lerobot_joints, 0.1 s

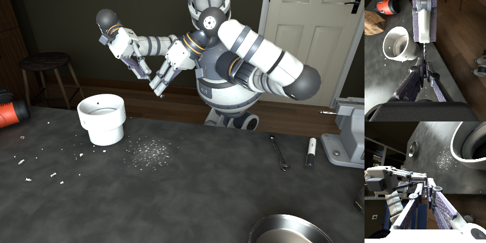R joints 118 10 124 75 -66 -71 -141, 432 139 168, -10 86 -50, 45 -41 -79, 9. L joints 154 66 91 113 -67 -79 -23, 419 205 141, 47 -40 -79, -88 -31 -36, 5. Torso joints 369. Camera 738 812 460, -46 -70 -54, -84 55 0
{"right_j1.pos": 118.2, "right_j2.pos": 10.2, "right_j3.pos": 123.8, "right_j4.pos": 74.9, "right_j5.pos": -65.8, "right_j6.pos": -71.4, "right_j7.pos": -141.5, "right_grip.pos": 8, "left_j1.pos": 154.1, "left_j2.pos": 65.9, "left_j3.pos": 90.5, "left_j4.pos": 112.9, "left_j5.pos": -66.9, "left_j6.pos": -79.4, "left_j7.pos": -23.0, "left_grip.pos": 4, "t1.pos": 368.9}

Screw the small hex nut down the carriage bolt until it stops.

{"right_j1.pos": 119.7, "right_j2.pos": 11.3, "right_j3.pos": 121.0, "right_j4.pos": 75.2, "right_j5.pos": -63.2, "right_j6.pos": -69.4, "right_j7.pos": -111.2, "right_grip.pos": 0, "left_j1.pos": 154.0, "left_j2.pos": 65.9, "left_j3.pos": 90.5, "left_j4.pos": 112.9, "left_j5.pos": -66.9, "left_j6.pos": -79.3, "left_j7.pos": -23.0, "left_grip.pos": 0, "t1.pos": 369.2}
